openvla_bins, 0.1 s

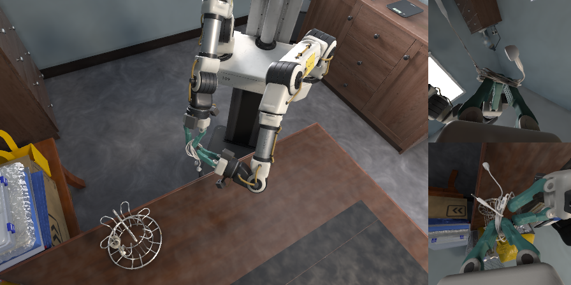R -70 1 828, -21 90 38, 91 33 -27, 0. L -41 34 834, -89 -43 13, -27 29 -92, 13. Camera 948, 6 -57 -82

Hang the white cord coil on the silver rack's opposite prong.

128 128 128 128 128 128 0 134 130 126 128 128 128 45
